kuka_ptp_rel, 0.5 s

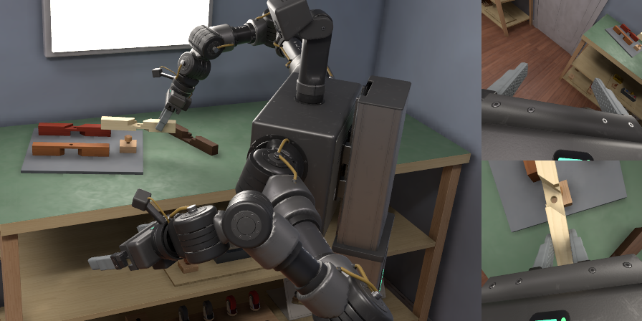R joints 115 60 -116 115 -59 -5 -57, 551 -367 101, 41 15 -90, 34 -94 0, 26. L joints 107 132 -62 130 -65 35 -86, 254 538 271, 81 -32 -50, -32 -94 10, 110. Torso joints 626. Base. Camera -223 1559 983, 23 -87 -43, -95 -29 8

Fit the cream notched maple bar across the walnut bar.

R: PTP_REL {A1 5.16, A2 18.86, A3 1.13, A4 5.25, A5 -8.38, A6 1.97, A7 -10.60}
R: GRIP(0.0)
